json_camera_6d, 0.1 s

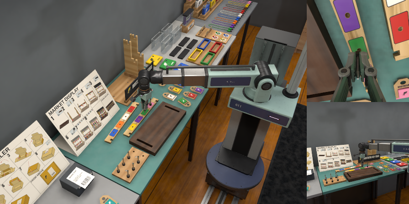R -53 30 1849, 0 73 68, -72 -47 50, 6. Base. Camera 2148, 0 -73 -68
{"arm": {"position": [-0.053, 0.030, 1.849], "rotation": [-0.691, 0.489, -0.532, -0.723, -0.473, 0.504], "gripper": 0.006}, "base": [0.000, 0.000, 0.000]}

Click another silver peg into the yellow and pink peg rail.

{"arm": {"position": [-0.053, 0.032, 1.855], "rotation": [-0.692, 0.490, -0.531, -0.722, -0.474, 0.503], "gripper": 0.000}, "base": [0.000, 0.000, 0.000]}
